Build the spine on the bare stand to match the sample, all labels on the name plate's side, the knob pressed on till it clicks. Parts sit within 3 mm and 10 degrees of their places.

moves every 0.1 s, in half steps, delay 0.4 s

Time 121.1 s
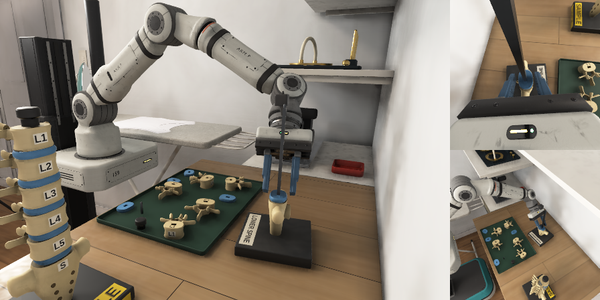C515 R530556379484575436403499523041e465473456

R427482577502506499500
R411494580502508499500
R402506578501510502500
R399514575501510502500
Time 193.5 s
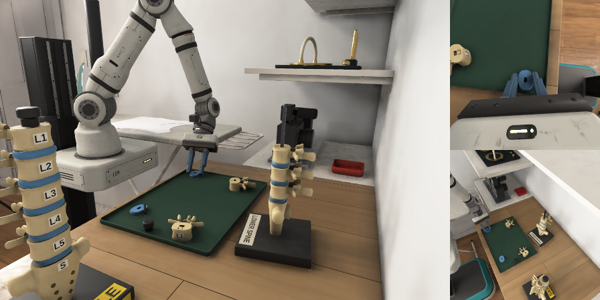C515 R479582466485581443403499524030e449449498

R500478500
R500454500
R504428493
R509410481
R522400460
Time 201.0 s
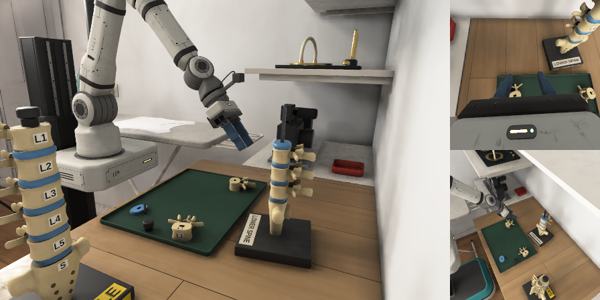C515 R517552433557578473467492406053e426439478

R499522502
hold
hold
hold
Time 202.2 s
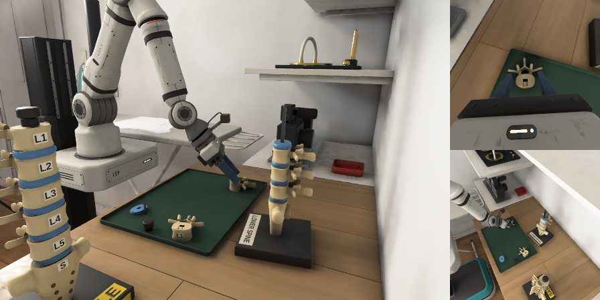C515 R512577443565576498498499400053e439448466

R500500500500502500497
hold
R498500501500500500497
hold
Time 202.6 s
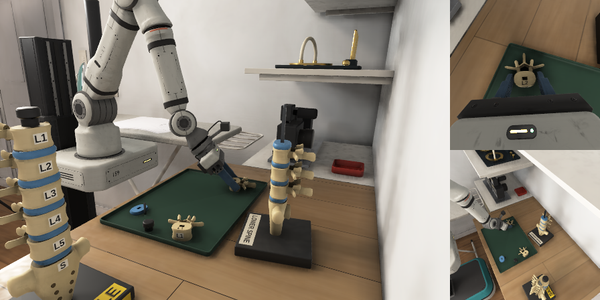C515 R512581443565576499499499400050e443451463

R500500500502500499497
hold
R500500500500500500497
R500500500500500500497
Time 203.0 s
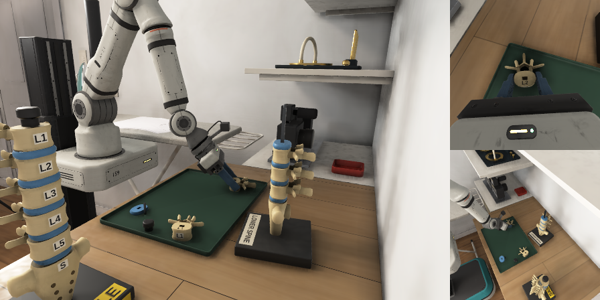C515 R512581443565576499499499400045e443451464

R500500500500500500497
R500500500500500500497
R500500500500500500497
R500500500500500500497
R500500500500500500497
R500500500500500500497
R500496500500500500497
R500478500500500500497
R500454500499500498497
R503420495502500493497
R506396484502502487500
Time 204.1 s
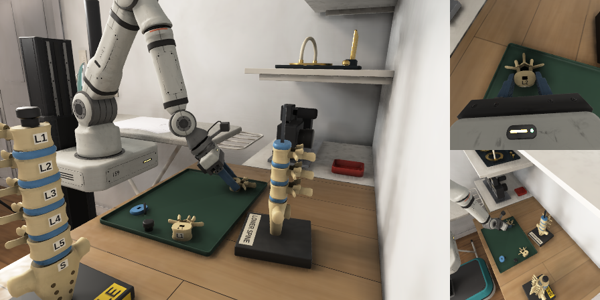C515 R512581443565576499498500400043e443451464

R513384467503502482500
R518382453507502481500
R520386440508504483500
R522388431507504488500
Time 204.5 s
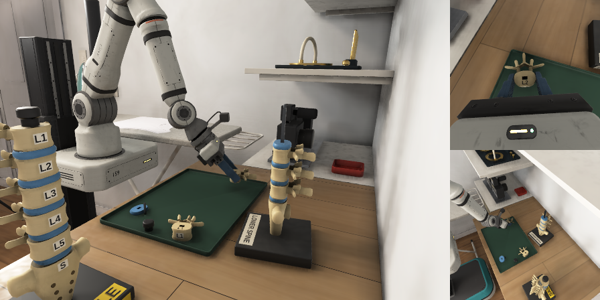C515 R513572443567575499498500400043e437446467

R523396427506502492500
R521404423504502499500
R522410419503504503500
R524412416500506506500
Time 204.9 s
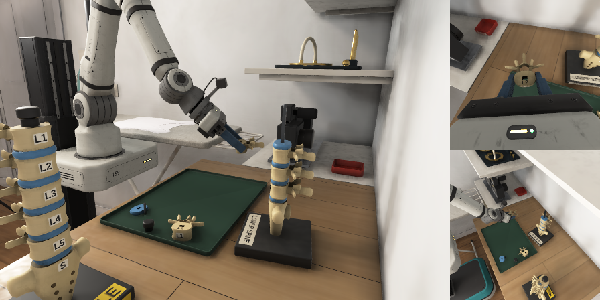C515 R517545432576565501496505400043e421439472

R523420408496508509500
R525426401495512512500
R527436392493516512497
R528450390493518512497
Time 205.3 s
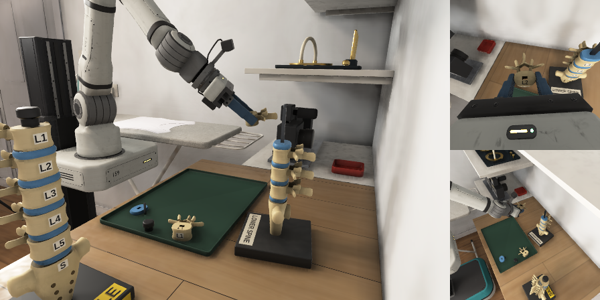C515 R521527417577564501495508400043e419439470

R525474401493516510497
R518498420496514509497
R511514451498510507497
R504522478499506504500
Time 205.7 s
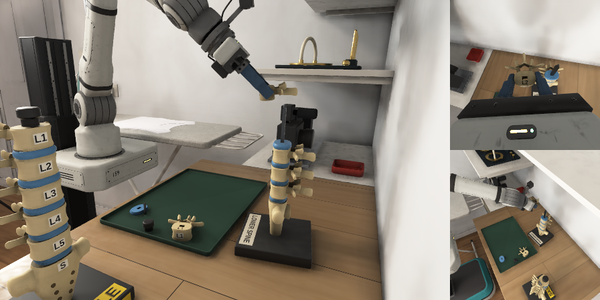C515 R528510394570571492485503401043e425443461

R501516496501502502497
R500504500500500500497
hold
hold
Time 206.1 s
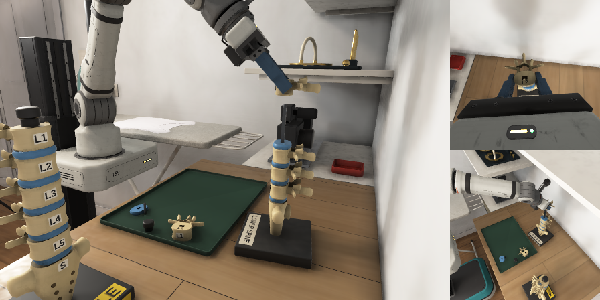C515 R531509379564575485477500403043e431448455

hold
hold
R500502500
R500504500
R498506501
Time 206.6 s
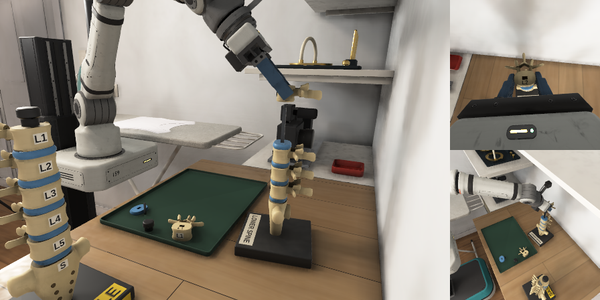C515 R531511379564576484476500403043e431449455

R498508501
R498508501
R500510500
R500510500
R500510500
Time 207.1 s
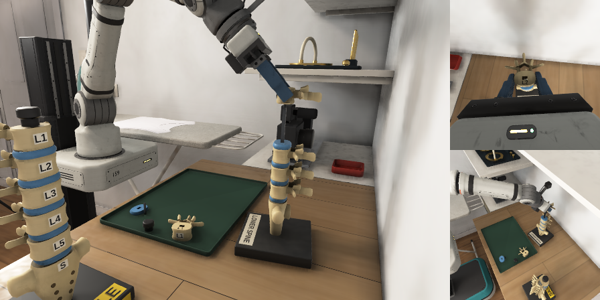C515 R531513379564576484476500403043e431449454

R500508500
R500508500
R500506500
hold
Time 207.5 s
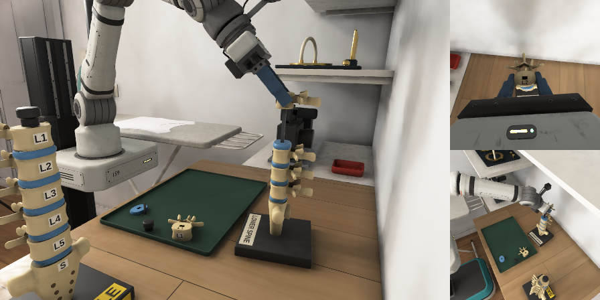C515 R531515379564576484476500403043e432449454

hold
hold
R500520500
R500540500
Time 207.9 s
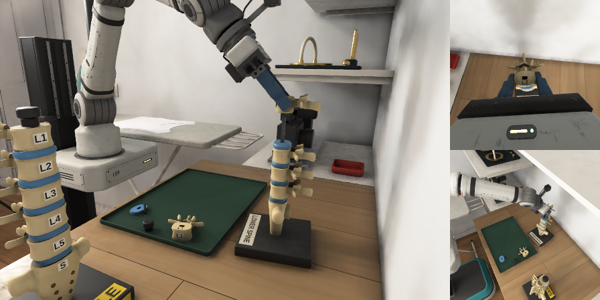C515 R531516379564576484476500403043e432449454

R500556500500500500497
R500554500500500500497
R500544500500500500497
R500528500500500500511
R498512501
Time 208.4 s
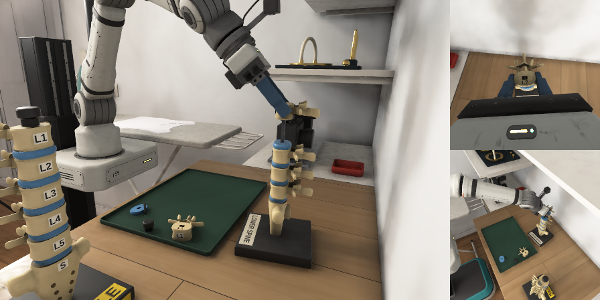C515 R531520379563576484476500403043e433450453

hold
hold
hold
R500500500
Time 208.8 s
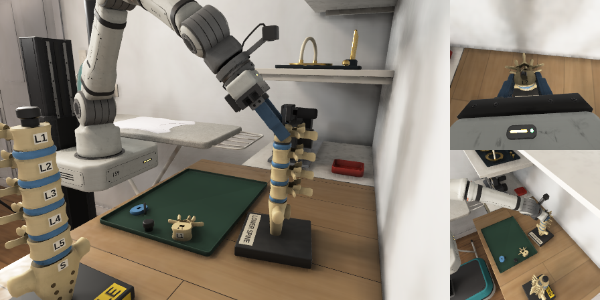C515 R531530379563576484476500403043e434452451

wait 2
R488484503
R475468507
R464460511
R460468512
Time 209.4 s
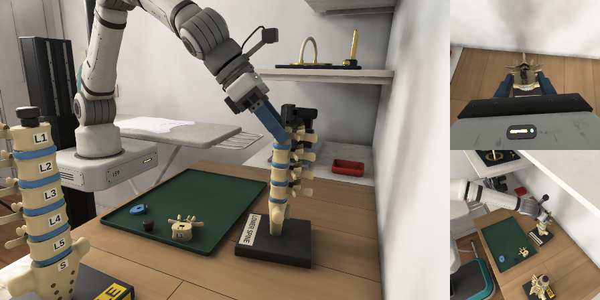C515 R531530379563576484476500403054e434452451

R444490516501502502500
R426512526501506502500
R409532532501508502500
R398546538501508504500
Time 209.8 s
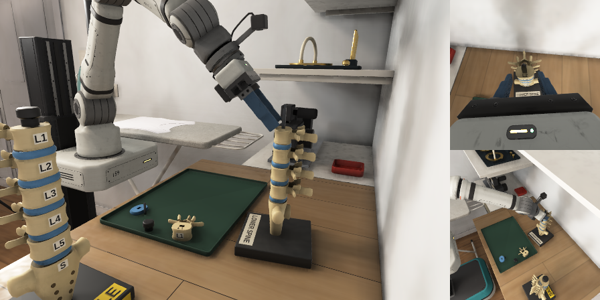C515 R526524380564576484476500403054e430448454

R395558539501510504500
R397562540501510504500
R399566540504512505500
R398568538504512505500
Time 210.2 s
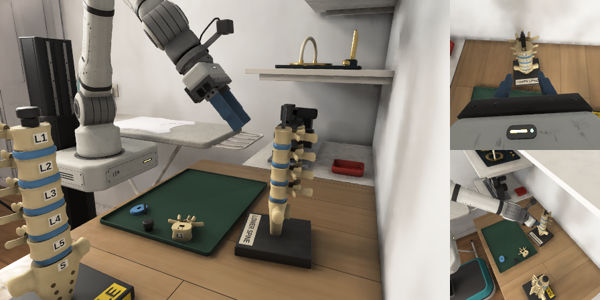C515 R506529387562577481471500404054e419441463

R400570537502512506500
R404570536502510506500
R412568534502510506500
R419566530501508504500
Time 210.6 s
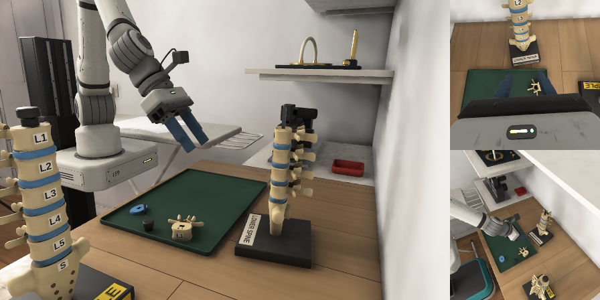C515 R487541394559578478464500407054e412438468

R427562527501508504500
R436560525501506504500
R450556521501504502500
R465550514501504502500
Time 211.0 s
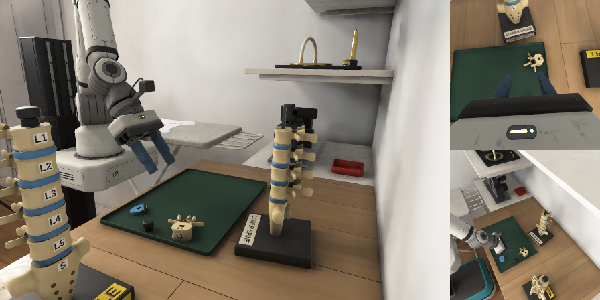C515 R467555401554580474457500410054e408437470

R481538506
R494524502
R500512500
hold
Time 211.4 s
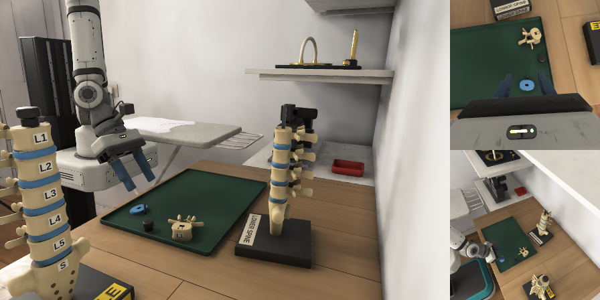C515 R455567406552581473453500412054e407438465

hold
hold
R502510501500506500500
R502524501500512500500
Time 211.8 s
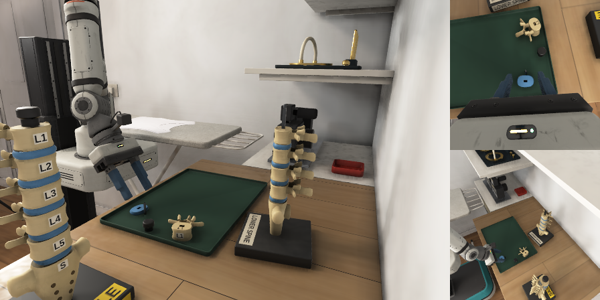C515 R453572407552581472453500412054e408440460

R501538502
R498542501500504500500
R499534498
R500524500500500500497
R500512500
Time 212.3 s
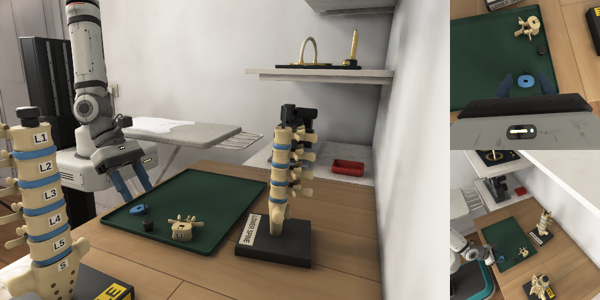C515 R454574407550581470449500414054e410441458

hold
R500498500500500500497
hold
R500500500500500500497
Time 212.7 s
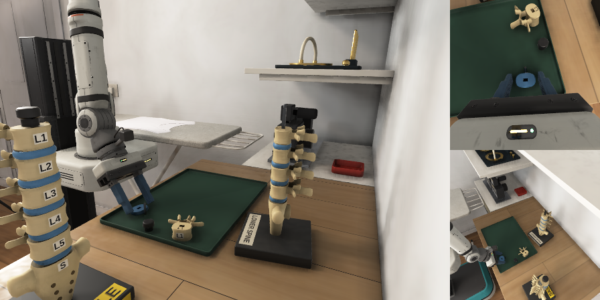C515 R454581407550581470448500415053e413445451

hold
R500500500500500500497
hold
hold
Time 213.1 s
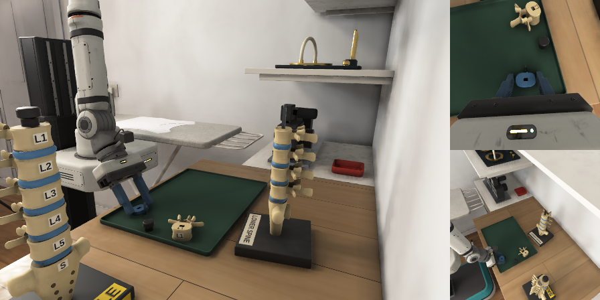C515 R454582407550581470448500415048e413445450

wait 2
R498482501
R494464502
R491448505
R493438504499500498500
R506420498495500491500
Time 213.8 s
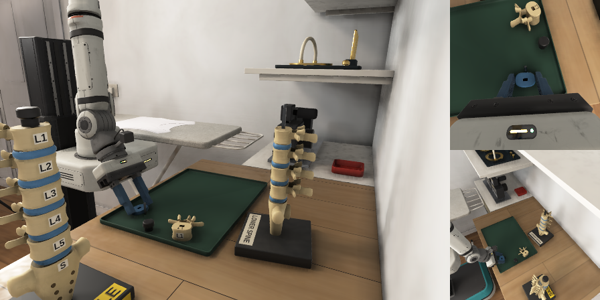C515 R454582407550581470448500415045e413445450

R521404494491498484500
R544396485490492480500
R562396478492488479500
R578402473497484482500
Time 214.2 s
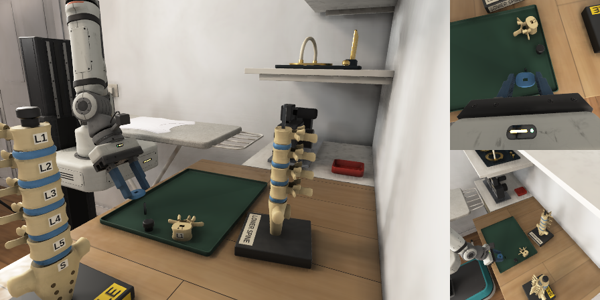C515 R452570408551580469448500415045e408439461

R586408473502482485500
R589416470505480488500
R591422469507480494500
R593428469508480500500
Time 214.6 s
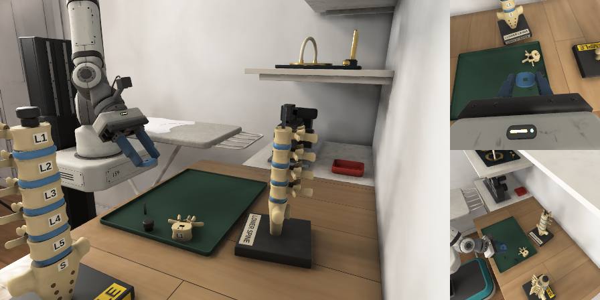C515 R463548404563571468453502412045e402435476

R595432468507482504500
R596436466504484507500
R596438464503486512500
R598444463500492515500
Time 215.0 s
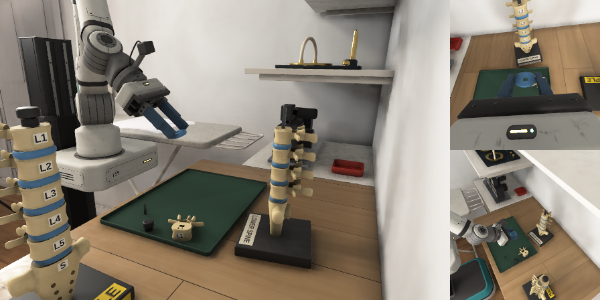C515 R482531398571568480467508406045e404435475

R601450460498496515500
R603456460495498512500
R600466458493502510500
R586480465492504509500
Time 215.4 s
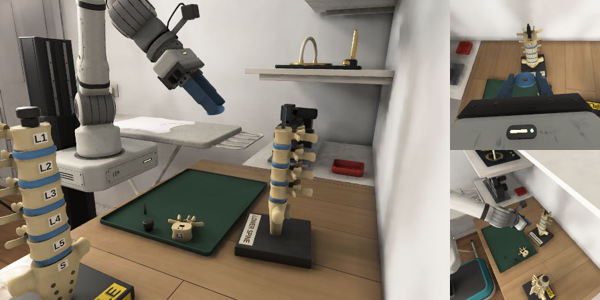C515 R502518390567573491477509403045e412438468

R567494472493504506500
R541508482497502505500
R518516491
R506512498
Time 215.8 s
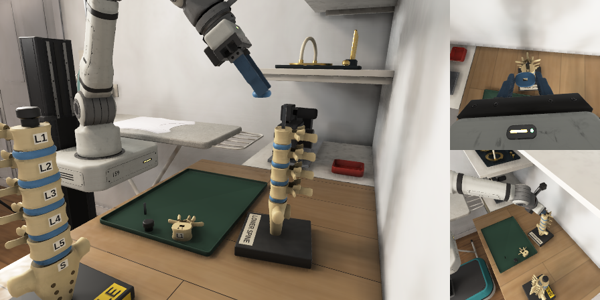C515 R524510382560579488477503403045e426445458

hold
hold
hold
hold
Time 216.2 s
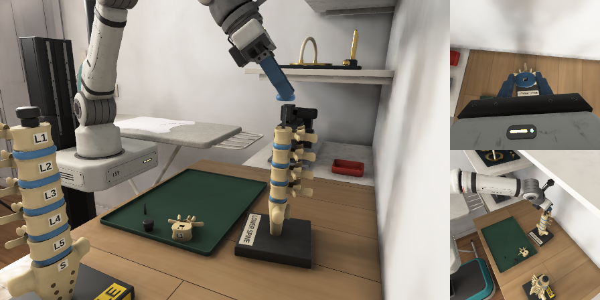C515 R531512379557581486475500403045e434450453

R499502498
R499504498
R499506498
R500508500
R500510500
R500510500
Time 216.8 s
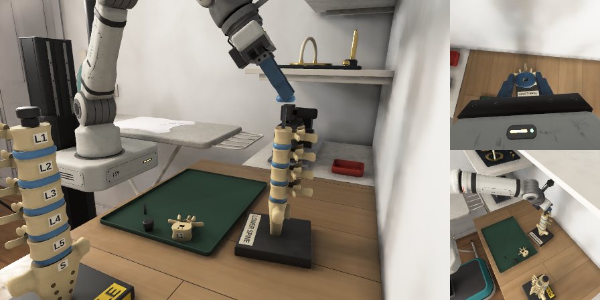C515 R531512379557581486475500403045e434450453

R500510500
R500512500
R500510500
R500508500
